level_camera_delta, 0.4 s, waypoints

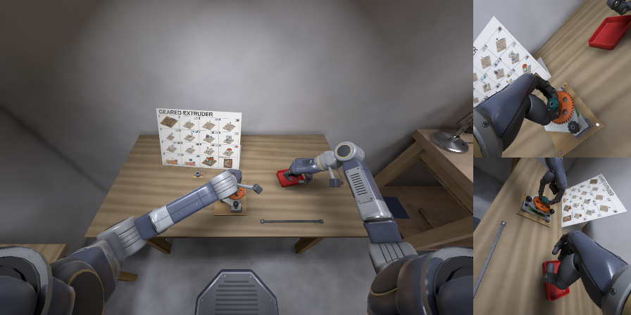R 247 608 375, -1 100 0, -94 -1 34, 11, tips 17 29 107, 18 65 108, 6 44 74, -10 40 66, -21 39 59. L -3 633 358, 1 100 0, -17 0 -98, 22, tips 15 -27 124, 24 -62 125, 7 -65 125, -10 -41 58, -21 -41 52. Base. Head 0 50. Camera 733, 0 77 64, 100 0 0

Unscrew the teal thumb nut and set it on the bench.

R500500500500500499501t500500500i499500500m500500499r500499500l500500500 L499501500500406500486t501489497i500503500m499508497r500498498l500499499 B500500500
